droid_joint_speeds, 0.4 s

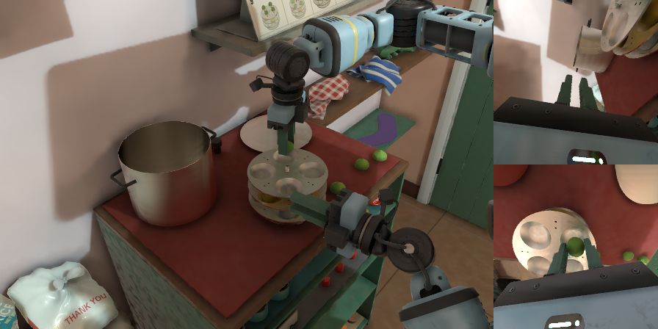R joints 102 52 -90 101 85 -85 57, 491 -284 146, 0 0 -100, -13 -99 0, 31. L joints 16 2 -54 119 -59 -44 -41, 413 -59 181, 95 -31 -1, -1 1 -100, 16. Torso joints 468. Base. Camera 304 495 699, 28 -75 -60, -95 -32 -4

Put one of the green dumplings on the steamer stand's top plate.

[-0.03, -0.01, -0.01, -0.01, -0.02, 0.03, 0.00, 0.73, 0.00, 0.00, 0.00, 0.00, 0.00, 0.00, 0.00, 0.86, 0.000, 0.000, 0.000, 0.000]
